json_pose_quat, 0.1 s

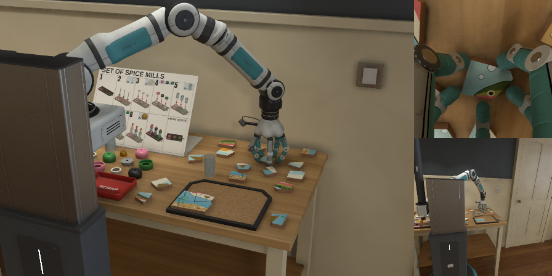R 505 -466 24, 0 0 -100, 60 -80 0, 58, tips 0 -37 147, 36 -11 146, 22 30 147, -22 30 147, -36 -12 146. Base. Camera -1044 -851 781, 85 34 -40, 37 -93 -1
{"arm": {"position": [0.505, -0.466, 0.024], "rotation": [0.000, -0.948, -0.318, 0.000], "gripper": 0.058, "thumb": [0.000, -0.037, 0.147], "index": [0.036, -0.011, 0.146], "middle": [0.022, 0.030, 0.147], "ring": [-0.022, 0.030, 0.147], "little": [-0.036, -0.012, 0.146]}, "base": [0.000, 0.000, 0.000]}

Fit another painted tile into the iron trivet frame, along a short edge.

{"arm": {"position": [0.505, -0.466, 0.016], "rotation": [-0.001, -0.948, -0.318, 0.000], "gripper": 0.049, "thumb": [0.000, -0.032, 0.147], "index": [0.032, -0.010, 0.146], "middle": [0.019, 0.026, 0.147], "ring": [-0.019, 0.026, 0.147], "little": [-0.032, -0.011, 0.146]}}
